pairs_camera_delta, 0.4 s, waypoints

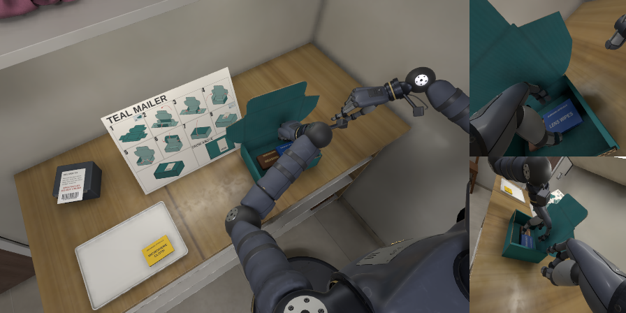R 383 -129 902, -27 48 83, -96 -14 -22, 10, tips 18 48 123, 23 100 126, 5 47 123, -10 41 60, -22 40 54. L 199 -49 939, 1 50 87, 40 79 -46, 66, tips 15 -5 125, 24 -86 126, 6 -86 126, -10 -43 57, -22 -41 51. Base. Camera 870, -1 -50 -86

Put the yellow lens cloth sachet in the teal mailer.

R: position x=+0 y=+0 z=+0 grip=+4 thumb thumb_x=-2 thumb_y=-2 thumb_z=+1 index index_x=+0 index_y=+2 index_z=+0 middle middle_x=+1 middle_y=+2 middle_z=+1 ring ring_x=+0 ring_y=+0 ring_z=+0 little little_x=+1 little_y=+0 little_z=-1 | L: position x=-45 y=+13 z=-51 rotation rx=+0.1 ry=-0.6 rz=-0.9 grip=+5 thumb thumb_x=+0 thumb_y=+2 thumb_z=+0 index index_x=+0 index_y=-3 index_z=+0 middle middle_x=+0 middle_y=-4 middle_z=+0 ring ring_x=+0 ring_y=+2 ring_z=+9 little little_x=+1 little_y=+2 little_z=+7 | base forward=+0 left=+0 turn_left=+0.0
